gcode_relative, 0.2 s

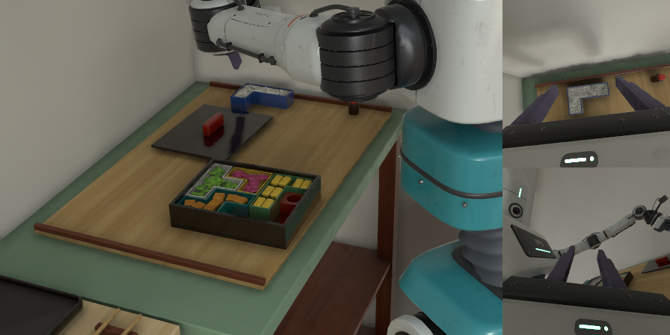R 262 -117 257, 22 89 39, 77 9 -63, 51. L 702 65 89, 31 -38 -87, -78 -63 0, 128. Base. Camera -769 734 748, 80 -34 -49, -42 -91 -5

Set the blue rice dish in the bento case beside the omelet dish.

T2 G91 G1 X-1.5 Y2.4 Z-27.0 A0.0 B0.0 C-0.5 S128.0
